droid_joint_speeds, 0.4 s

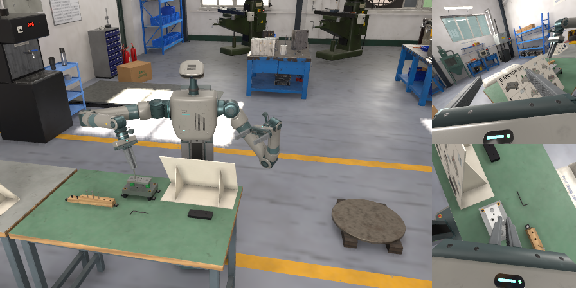R joints 81 75 -71 130 92 -76 8, 501 -312 1044, 28 30 -91, 74 -67 1, 11. L joints 6 34 46 142 -80 77 -18, 442 317 1184, 71 -70 -7, -71 -70 -13, 128. Torso joints 716. Base. Camera 2177 190 2002, -90 -2 -44, -2 100 -1

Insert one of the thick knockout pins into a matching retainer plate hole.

[-0.03, 0.01, 0.00, 0.00, 0.00, 0.03, -0.03, 1.00, 0.00, 0.00, 0.00, 0.00, 0.00, 0.00, 0.00, 0.00, 0.000, 0.000, 0.000, 0.000]
